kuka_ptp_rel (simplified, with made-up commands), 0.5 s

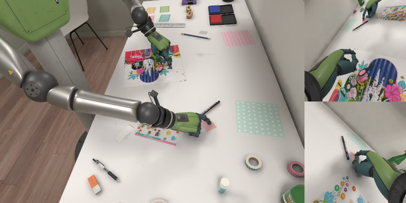R joints 45 -1 -48 36 56 -23 -29, 692 48 -9, 21 18 -96, 74 61 28, 0, tips 33 78 94, 29 109 121, 5 40 64, -10 38 59, -22 37 55. L joints -10 52 -22 124 16 -59 45, 398 279 56, 0 -2 -100, -100 3 0, 0, tips 33 -78 95, 29 -110 121, 6 -40 64, -10 -38 59, -22 -38 55. Camera 858 -326 621, -46 49 -74, 81 57 -12

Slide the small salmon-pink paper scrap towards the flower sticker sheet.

R: PTP_REL {A1 -2.08, A2 5.40, A3 1.05, A4 6.46, A5 -4.11, A6 -1.30, A7 5.96}
R: SET_index({index_x -0.1, index_y 0.1, index_z 0.6})
L: PTP_REL {A1 18.87, A2 -7.48, A3 -10.07, A4 -14.49, A5 9.32, A6 7.44, A7 -17.22}
